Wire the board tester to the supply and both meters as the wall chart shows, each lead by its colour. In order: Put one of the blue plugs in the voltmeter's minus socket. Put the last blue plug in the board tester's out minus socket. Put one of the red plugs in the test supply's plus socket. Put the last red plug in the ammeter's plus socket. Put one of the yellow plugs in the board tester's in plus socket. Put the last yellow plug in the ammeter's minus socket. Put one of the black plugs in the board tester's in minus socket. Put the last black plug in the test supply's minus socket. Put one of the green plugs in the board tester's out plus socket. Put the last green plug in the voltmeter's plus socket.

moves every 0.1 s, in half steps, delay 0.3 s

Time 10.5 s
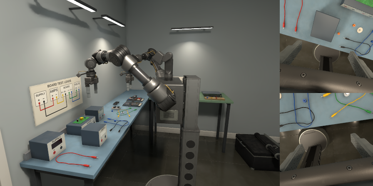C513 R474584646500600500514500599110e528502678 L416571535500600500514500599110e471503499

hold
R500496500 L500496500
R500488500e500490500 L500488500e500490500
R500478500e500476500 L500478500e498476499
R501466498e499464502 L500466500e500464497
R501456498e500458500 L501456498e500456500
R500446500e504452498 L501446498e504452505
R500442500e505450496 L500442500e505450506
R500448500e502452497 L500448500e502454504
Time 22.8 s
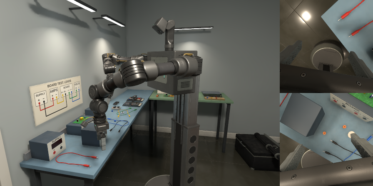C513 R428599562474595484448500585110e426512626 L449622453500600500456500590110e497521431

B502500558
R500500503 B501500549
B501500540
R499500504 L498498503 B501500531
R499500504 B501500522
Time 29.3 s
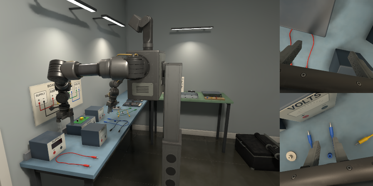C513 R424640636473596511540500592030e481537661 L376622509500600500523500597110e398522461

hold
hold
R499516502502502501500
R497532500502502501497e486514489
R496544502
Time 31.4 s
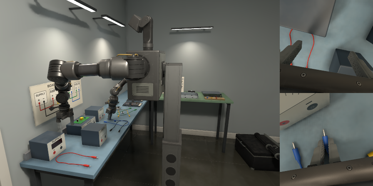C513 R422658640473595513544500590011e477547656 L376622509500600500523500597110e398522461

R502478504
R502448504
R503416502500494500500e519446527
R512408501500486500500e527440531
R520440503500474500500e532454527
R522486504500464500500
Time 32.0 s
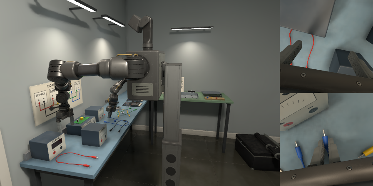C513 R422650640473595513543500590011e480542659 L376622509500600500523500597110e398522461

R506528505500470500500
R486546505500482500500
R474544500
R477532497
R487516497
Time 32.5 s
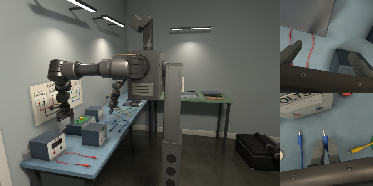C513 R425647641471595507522500598011e484538662 L376622509500600500523500597110e398522461

hold
hold
hold
hold
R492500504
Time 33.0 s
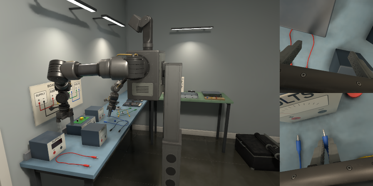C513 R421651641471595507521500598011e481542660 L376622509500600500523500597110e398522461

R484498508
R479500511
R479500511
R477500510
R475500509
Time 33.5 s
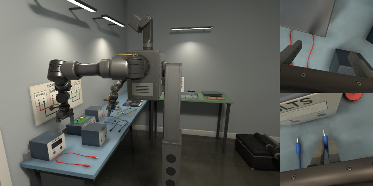C513 R419651642471595507522500598011e480542660 L376622509500600500523500597110e398522461

R477500507
R481500505
R485500503
R488500503
Re488494496
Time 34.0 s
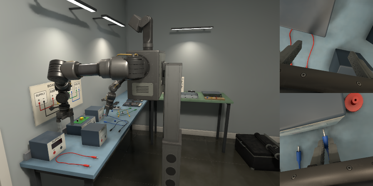C513 R413651645471595507521500598011e476542657 L376622509500600500523500597110e398522461

hold
hold
hold
R498498503500500500500
hold
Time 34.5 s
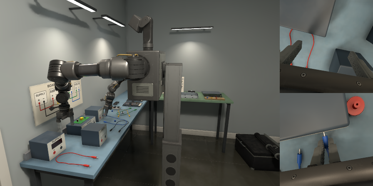C513 R412651645471596506521500598011e474542656 L376622509500600500523500597110e398522461

hold
R492498504
R486498505
R481498505
R478498506
R477498507
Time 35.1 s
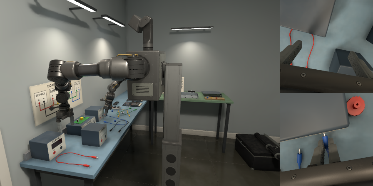C513 R412651645472596506521500598011e474542656 L376622509500600500523500597110e398522461

R471498508
R467498510
R467498507
R468498506
R469498504
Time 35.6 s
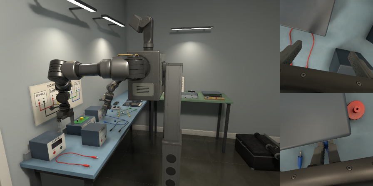C513 R409651646473596506521500598011e471542654 L377622509500600500523500597110e398522461

R470496502
R472494501
R474494500
hold
hold
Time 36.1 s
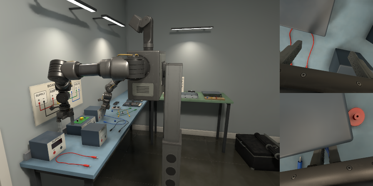C513 R406652647474596506520499598011e469543652 L377622509500600500523500597110e398522461

R483496502
R490496503
R496498502
R499498502501502506519
hold
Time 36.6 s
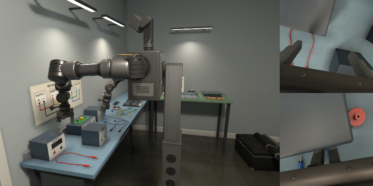C513 R406652647474596506520500598011e469543652 L377622509500600500523500597110e398522461

R502500501
L502500501
hold
hold
R503496500
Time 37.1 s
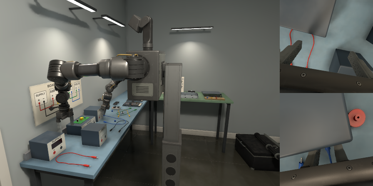C513 R405652647471596506521500598030e470543653 L376622509500600500523500597110e398522461

R515476497
R533454490500504500500
R556446473500510500500e539460535 L500498497
R569456453500516500500 L501498498
R555478429500520503500
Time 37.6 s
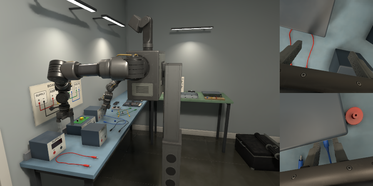C513 R409647646471596507522500598030e474540656 L376622509500600500523500597110e398522461

R527502412500520503500
R503514411500518503500
R493516424502514501500e451520465
R494512442500510500500
R497508458500508500500
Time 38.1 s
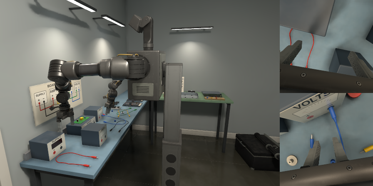C513 R419643629471595511537500593030e475540657 L376622509500600500523500597110e398522461

R501504476
hold
hold
hold
R497516500500508500500
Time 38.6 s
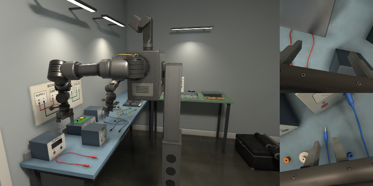C513 R418645620471595514542500591030e469542652 L376622509500600500523500597110e398522461

R494532501498514499497
R493544500498516496500
R493544500498514496500
R493540500498510499500
R496532502500506500500
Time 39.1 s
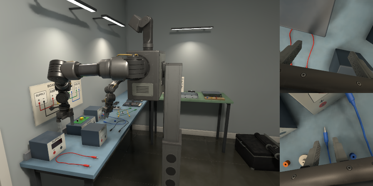C513 R417650620473595515549500587030e467546650 L376622509500600500523500597110e398522461

R496524502e493510490
R499516502
R497508500
hold
hold
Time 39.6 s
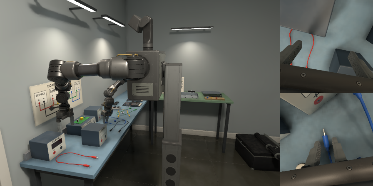C513 R416658620475596516553500585027e466551646 L376622509500600500523500597110e398522461

hold
R502500501500500500473
hold
hold
hold
hold
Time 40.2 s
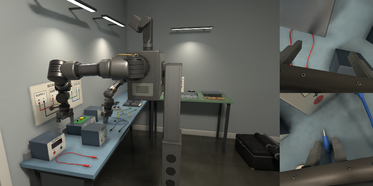C513 R416658621475596516553500585019e465551646 L376622509500600500523500597110e398522461

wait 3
R500474500
R501446496
R501420483500494500500
R506416466500488500500e492448514
R509432436500476500500
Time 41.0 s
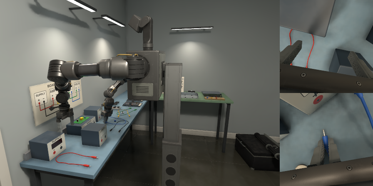C513 R416657621475596516553500585011e465550646 L376622509500600500523500597110e398522461

R510462412500466500500
R502498406501462498500
R491522417501468498500
R481540443498478499500e471526460
R476544466497486500500
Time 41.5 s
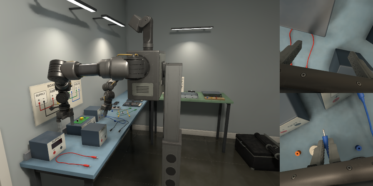C513 R417640609472595512540500592011e463541648 L376622509500600500523500597110e398522461

R475536486
R482528494
R488516499
hold
hold
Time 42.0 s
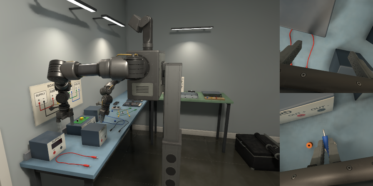C513 R413648596471596506523500597011e456547639 L376622509500600500523500597110e398522461

hold
hold
R494500505
R485502509
R477502513503500500500
R477502513
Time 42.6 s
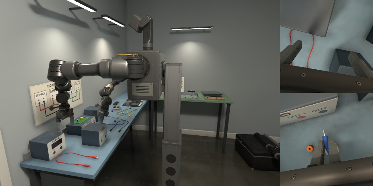C513 R412651596471596506523501597011e456549638 L376622509500600500523500597110e398522461

R476502512
R477502510
R478500509
R480500507
R484500505
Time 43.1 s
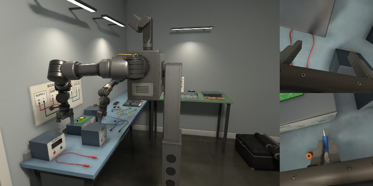C513 R407651599471596507523499597011e455549637 L376622509500600500523500597110e398522461

R486500502
hold
hold
hold
R490500503
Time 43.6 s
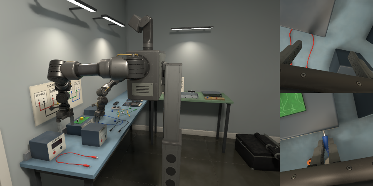C513 R402651600471596507523500597011e454549635 L376622509500600500523500597110e398522461

R486500505
R481498505e490492493
R481498505
R478498506
R472498506
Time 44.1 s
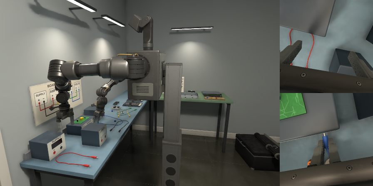C513 R401651600472596507522500597011e453549635 L376622509500600500523500597110e398522461

R468498508
R467498507
R466498504
R466498504
R468498503
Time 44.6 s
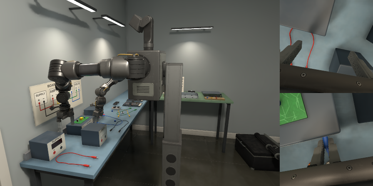C513 R399651602473596507522499597011e451548633 L377622509500600500523500597110e398522461

R469496501
R473494499
R473494499
hold
hold
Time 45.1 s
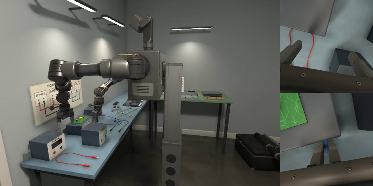C513 R396652603474596507521499598012e450548631 L377622509500600500523500597110e398522461

hold
R482496501 L502508494500516500496
R490496500 L511512489500532503491
R496498499 L521516483502550504500
R498498499501502506519 L529516482504560505493
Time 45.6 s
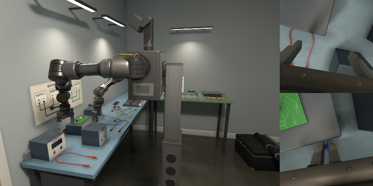C513 R396652603474596507521499598011e450548631 L377621509500600500523500597110e398522461

R498498499499502504500 L533518480504566505500e498490473
R500498500 L535518481505570504494
L536518482505572504500e499504469
R504496501 L537516481505572504493e500518457
R515476497500498500500 L537518481506572502500e502512458
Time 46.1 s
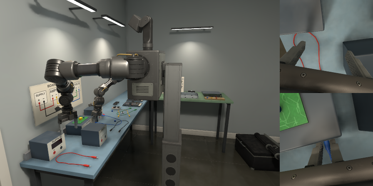C513 R395651602472596507522499598030e451548633 L383626505496600503566500576090e398520454

R533452493500492500500 L537518478506570502494e502514461
R565440494499474502500e533454558 L539518479506570502500
R594442499499456502500e555452580 L543518477507570500494e506518459
R606444523499448502500e580450592 L539514479507570500500e505516461
R606450549499450502500e602452597 L540518481506570499494e506528456
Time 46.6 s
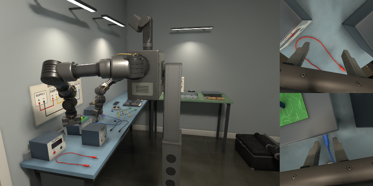C513 R400646602471596506518500598030e455543639 L392630500498600510597500523076e398523445

R603450569499452502500 L539518479506572499500e507524465
R598452573498456503500 L539518479507572498494e504512478
R590454570498462503500 L540518478505572496500e505514481
R582458564499466502500 L541518476505572496494e506522482
R570464554499470502500 L541518476505572494500
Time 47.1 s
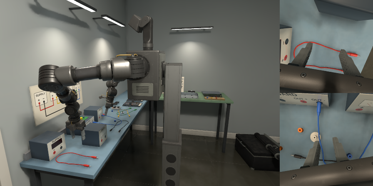C513 R423633610469595494481500598030e473533658 L401634496504599514595500469064e399528437

R557472544499476502500 L540518475505570494494
R543480533500482500500 L537518475504570495500e502514501
R532486524498486499500 L538518477504572495494e504524498
R517492513 L540518475502572494500e502522507
R506496505500498500500 L538518474500570493495e499514517
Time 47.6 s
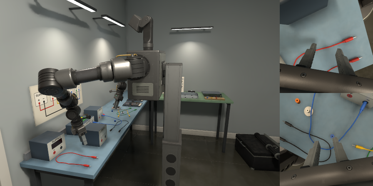C513 R442623625470594484454501589030e502525671 L411639490517598512560500420046e400531434

L534516476499564494500e500516520
L530514478499558494497e501520518
L526512482501550496500
L522510484500542497500
L517508488500532497500
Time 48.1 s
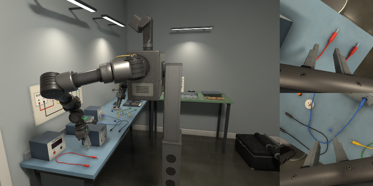C513 R446621628471594482449501586030e509524672 L421643483526597499499500400032e401537437

L512506491500522497500e501510508
L505502494498512499500e503510500
L502500497500504500497e501506498
L500500500500500500497
R500500500 L500500500500500500497
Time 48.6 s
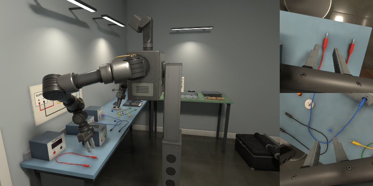C513 R446621628471594482449501586030e509524672 L425645480527596492471500404032e401538440

hold
L500500500
hold
hold
hold
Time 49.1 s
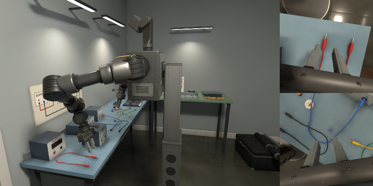C513 R446621628471594482449501586030e509524672 L426645480527596491469500405029e401539440

L502516501500496500500
L503532502500492500500
L503542502500492500500
L503542502500494500500
L504536501
L506530499500498500500
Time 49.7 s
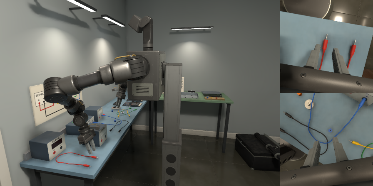C513 R446621628471594482449501586030e509524672 L426649480528596492472500404029e401541440

L503522500
L503518500
Le506514495
hold
L501500498
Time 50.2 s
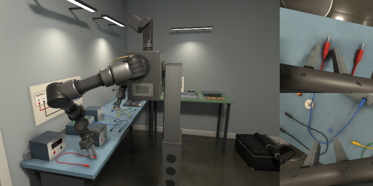C513 R446621628471594482449501586030e509524672 L427658481528596492474500403029e403549442

hold
L500500500500500500471
hold
hold
hold
hold
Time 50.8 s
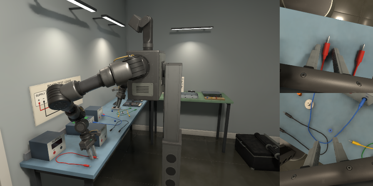C513 R446621628471594482449501586030e509524672 L427658480528596492474500403029e404550441

hold
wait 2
L500470503500496500500
L500438507500488500500
L498412519500470500500
L495410529498450499500
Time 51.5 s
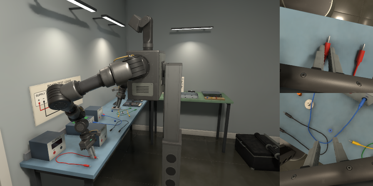C513 R446621628471594482449501586030e509524672 L427658480528596492474500403011e404549441

L482426534501436498500
L467450530501430498500e501474463
L456472524501426498500
L454484520500426500500
L453492515500426500500
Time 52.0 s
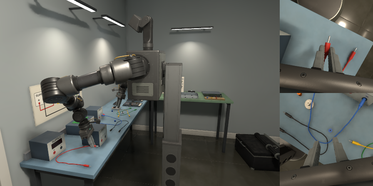C513 R446621628471594482449501586030e509524672 L425640486529596501505500400011e402540434

L453496512500426500500
L451500508500426500500
L454502505500426500500
L454504500500426500500e513510470
L456504499502426501500e513508470
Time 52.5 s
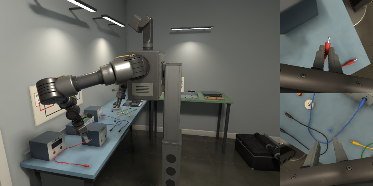C513 R446621628471594482449501586030e509524672 L413636491522596520568500427011e405540423

L459506494500426500500
L463506492500426500500
L463504489500426500500
L467506487500426500500
L468506483499428502500
